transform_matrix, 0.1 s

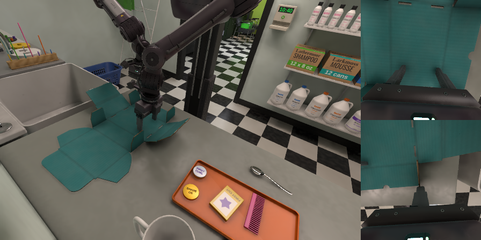R 369 -112 48, 10 0 -99, -1 -100 0, 0. L 500 46 16, 0 -14 -99, -100 1 0, 80. Base. Camera 914 422 475, -69 -37 -62, -53 84 9
right matrix: 0.994 -0.010 0.105 0.369 -0.009 -1.000 -0.004 -0.112 0.105 0.003 -0.995 0.048; gripper: 0.000
left matrix: -0.012 -1.000 -0.001 0.500 -0.990 0.012 -0.140 0.046 0.140 -0.001 -0.990 0.016; gripper: 0.080
base: 0.000 0.000 0.000

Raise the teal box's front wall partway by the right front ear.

right matrix: 0.997 -0.009 0.072 0.384 -0.009 -1.000 -0.002 -0.112 0.072 0.001 -0.997 0.062; gripper: 0.001
left matrix: -0.012 -1.000 -0.003 0.499 -0.990 0.013 -0.144 0.047 0.144 0.001 -0.990 0.001
